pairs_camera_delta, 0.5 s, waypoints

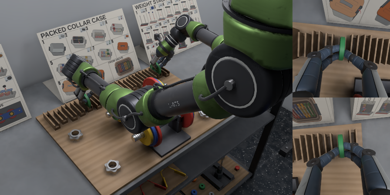R 51 -149 1466, -28 54 80, 76 -39 53, 5, tips 0 -10 145, 12 11 147, -12 11 146. L -238 -2 1265, -28 54 79, 76 -39 53, 5, tips 0 12 144, 12 -10 146, -12 -10 146. Base. Camera 870, 4 -78 -62

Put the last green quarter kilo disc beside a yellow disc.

R: position x=+2 y=-16 z=-16 rotation rx=+0.0 ry=+0.0 rz=+0.0 grip=-5 thumb thumb_x=+0 thumb_y=+24 thumb_z=-14 index index_x=+0 index_y=-20 index_z=-10 middle middle_x=+0 middle_y=-19 middle_z=-9 | L: position x=+3 y=-16 z=-14 rotation rx=+0.0 ry=+0.1 rz=+0.0 grip=-5 thumb thumb_x=+0 thumb_y=-23 thumb_z=-13 index index_x=+0 index_y=+18 index_z=-9 middle middle_x=+0 middle_y=+18 middle_z=-9 | base forward=+0 left=+0 turn_left=+0.0
